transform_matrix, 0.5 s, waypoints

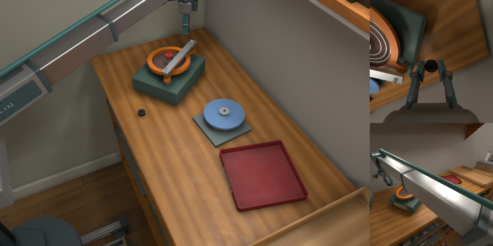R 949 321 155, 0 -1 -100, 54 84 -1, 30. Base. Camera 419 -774 916, 28 60 -75, 90 -44 -1
matrix: -0.840 0.542 -0.004 0.949 0.542 0.840 -0.006 0.321 0.000 -0.007 -1.000 0.155; gripper: 0.030
base: 0.000 0.000 0.000

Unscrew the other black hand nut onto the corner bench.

matrix: -0.330 0.944 -0.003 0.961 0.944 0.330 0.001 0.375 0.002 -0.002 -1.000 0.033; gripper: 0.000
